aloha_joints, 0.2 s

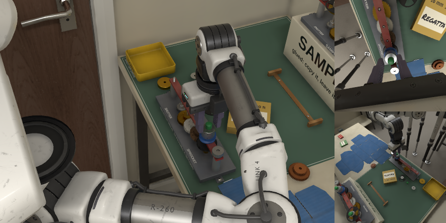R joints 45 97 -77 124 103 -97 -8, 609 117 113, 0 -1 -100, 100 -2 0, 31. Torso joints 576. Base. Camera 246 -487 908, 27 62 -74, 92 -39 1
[0.784, 1.694, -1.349, 2.167, 1.793, -1.691, -0.141, 0.28, 0.576, 0.000, 0.000, 0.000]

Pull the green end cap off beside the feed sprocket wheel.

[0.784, 1.693, -1.349, 2.168, 1.792, -1.690, -0.140, 0.00, 0.576, 0.000, 0.000, 0.000]
